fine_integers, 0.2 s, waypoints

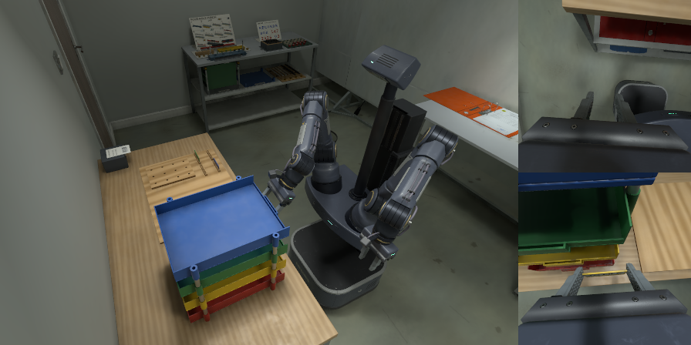R 515 46 142, 60 -5 -80, -1 -100 5, 79. L 302 381 104, 14 0 -99, 0 -100 0, 40. Base. Camera 881 719 977, -34 -68 -65, -90 44 0
51508,4577,14226,29287,143,9769,7884,30152,38128,10450,-31330,65,-2263,3985,0,0,0

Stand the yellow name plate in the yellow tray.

51904,9936,14449,29129,243,10408,6888,30146,38147,10440,-31326,67,-2275,3985,20,-5,0
